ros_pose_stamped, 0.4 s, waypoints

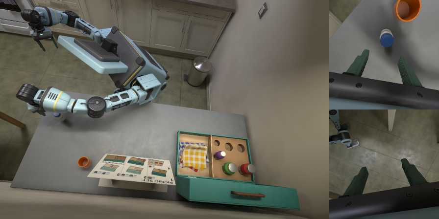R 460 -390 184, 3 24 -97, 99 -16 -1, 72. L 643 68 163, 0 1 -100, -100 9 1, 63. Base. Camera 432 721 1111, -35 -27 -90, -80 59 13
right_pose: {position: {x: 0.4604, y: -0.3896, z: 0.1837}, orientation: {x: -0.756, y: -0.643, z: -0.090, w: 0.083}}
right_gripper: {position: 0.0721}
left_pose: {position: {x: 0.6432, y: 0.0677, z: 0.1629}, orientation: {x: -0.674, y: 0.739, z: 0.004, w: 0.001}}
left_gripper: {position: 0.0626}
base: {forward: 0.0000, left: 0.0000, turn_left: 0.000}

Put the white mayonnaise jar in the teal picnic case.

right_pose: {position: {x: 0.4602, y: -0.3882, z: 0.1843}, orientation: {x: -0.756, y: -0.643, z: -0.089, w: 0.082}}
left_pose: {position: {x: 0.6430, y: 0.0692, z: 0.1630}, orientation: {x: -0.674, y: 0.738, z: 0.003, w: 0.000}}
base: {forward: 0.0011, left: -0.0032, turn_left: -0.011}
